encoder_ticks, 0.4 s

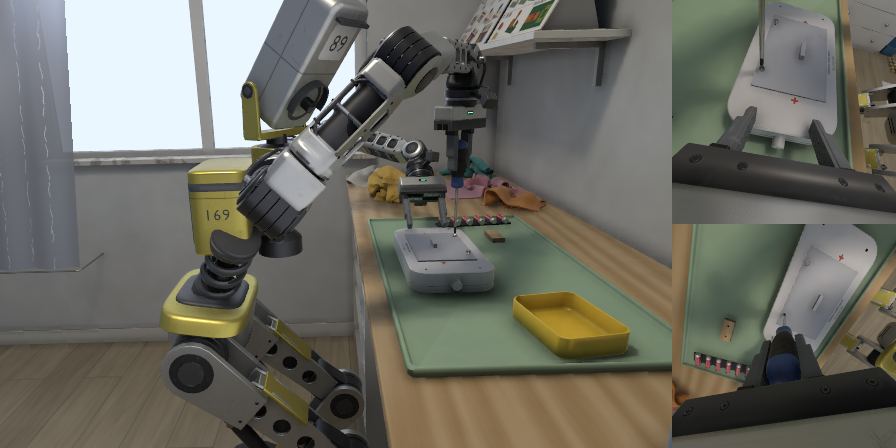R joints 135 -3 -113 68 141 -89 114, 414 56 214, 0 0 -100, -80 -60 0, 29. L joints 110 70 -115 120 135 -50 -61, 367 142 63, 0 -75 -66, -100 0 0, 70. Torso joints 232. Base. Camera 136 -999 383, 1 96 -27, 100 -2 -2
3588,2018,765,2825,3649,1036,3348,29,3305,2850,744,3412,3581,1477,1359,70,232,0,0,2048

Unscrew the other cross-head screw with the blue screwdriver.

3570,2022,780,2831,3626,1038,3422,0,3301,2845,737,3413,3569,1480,1361,70,231,0,0,2048
